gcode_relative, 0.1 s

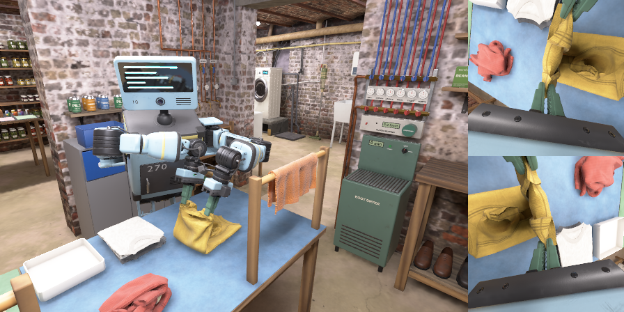R 459 -13 979, 22 -32 -92, 38 -84 38, 4. L 578 39 980, 4 -39 -92, -43 83 -37, 7. Base. Camera 1381 -256 1478, -85 42 -32, 44 90 1

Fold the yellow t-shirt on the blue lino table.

T1 G91 G1 X-5.4 Y10.2 Z-2.7 A0.7 B0.4 C0.2 S0.0
T2 G91 G1 X-5.4 Y9.8 Z-2.6 A0.6 B0.4 C0.0 S6.8
